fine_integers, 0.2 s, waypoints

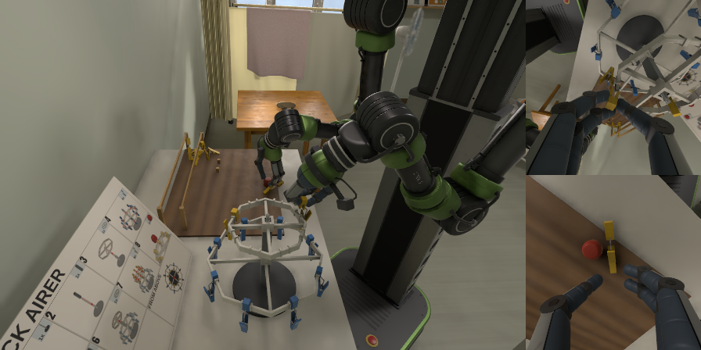R 329 -331 72, 0 0 -100, -7 100 0, 28, tips 0 -23 146, 12 22 147, -12 22 147. L 496 -38 265, -10 -40 -91, 97 -24 0, 1, tips 0 10 145, 12 -13 147, -12 -3 145. Base. Camera 869 262 662, -53 -61 -58, -77 64 3
32919,-33135,7183,-1021,31350,18,2838,0,-2341,14556,1151,2207,14706,-1151,2208,14720,49627,-3838,26522,22397,17470,-4837,77,0,978,14514,1151,-1290,14656,-1152,-329,14496,0,0,0

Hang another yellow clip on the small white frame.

32845,-33198,7161,-978,31366,57,2841,0,-2346,14552,1152,2262,14702,-1152,2199,14720,50042,-3855,25956,22475,17531,-4704,0,0,678,14414,1152,-690,14356,-1151,-362,14531,1,3,-1
